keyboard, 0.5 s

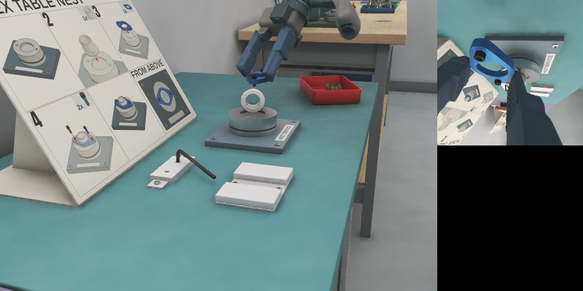R 91 197 939, -41 72 -56, 76 -7 -64, 50. Camera 297, -1 35 94, 100 2 0

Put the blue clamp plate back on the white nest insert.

> a17 r2 s91 x9
